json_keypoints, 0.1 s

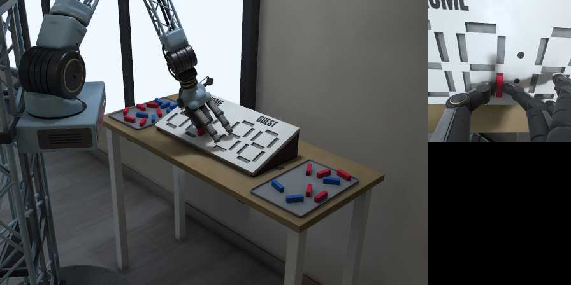R 501 303 75, 27 15 -95, 58 -82 3, 10, tips 0 -18 176, 30 111 167, 0 15 178, -30 111 167. Base. Camera 331 -1405 822, 11 90 -43, 99 -12 1
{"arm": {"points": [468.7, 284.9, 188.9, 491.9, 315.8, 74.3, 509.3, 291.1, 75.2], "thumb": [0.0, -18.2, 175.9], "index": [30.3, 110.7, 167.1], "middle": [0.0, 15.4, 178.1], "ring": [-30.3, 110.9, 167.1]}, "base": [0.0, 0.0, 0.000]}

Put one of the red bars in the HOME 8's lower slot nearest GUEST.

{"arm": {"points": [468.9, 285.2, 187.2, 496.7, 313.1, 73.4, 508.2, 296.8, 73.9], "thumb": [0.0, -15.0, 174.9], "index": [30.3, 110.3, 167.3], "middle": [0.0, 10.4, 176.5], "ring": [-30.3, 110.6, 167.3]}}
